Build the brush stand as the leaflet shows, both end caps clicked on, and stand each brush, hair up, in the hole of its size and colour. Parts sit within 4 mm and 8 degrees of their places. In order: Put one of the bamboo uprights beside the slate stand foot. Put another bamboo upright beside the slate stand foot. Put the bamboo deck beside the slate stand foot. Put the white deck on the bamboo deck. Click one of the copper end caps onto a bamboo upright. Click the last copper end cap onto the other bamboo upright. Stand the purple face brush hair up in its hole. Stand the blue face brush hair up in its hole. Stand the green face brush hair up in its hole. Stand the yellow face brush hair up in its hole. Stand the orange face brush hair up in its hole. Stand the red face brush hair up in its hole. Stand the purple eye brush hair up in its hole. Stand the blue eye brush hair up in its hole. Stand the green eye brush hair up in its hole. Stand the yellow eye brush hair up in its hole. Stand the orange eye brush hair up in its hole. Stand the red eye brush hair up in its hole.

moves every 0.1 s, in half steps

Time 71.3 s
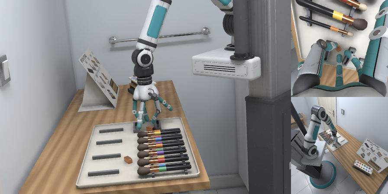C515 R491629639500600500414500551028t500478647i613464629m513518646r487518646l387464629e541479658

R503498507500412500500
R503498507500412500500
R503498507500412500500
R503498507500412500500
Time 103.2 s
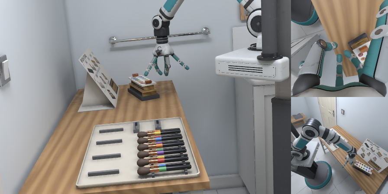C515 R517607751499600499466501594027t500478647i613463629m512517646r487518647l389464631e574479702

B443488501
B450490501
B460492500
B472494500
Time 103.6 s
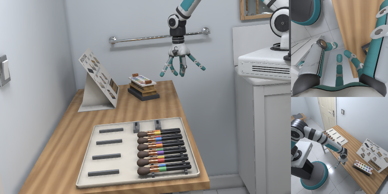C515 R534607739499600499465501594027t500478647i613463629m512517646r487517647l389464631e592479690

B485497500
hold
hold
hold
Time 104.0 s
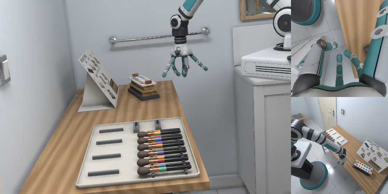C515 R535607738499600499465501594027t500478647i613463629m512517646r487517647l389464631e595479687

hold
hold
R501498484500492500500
R494502467500484500500
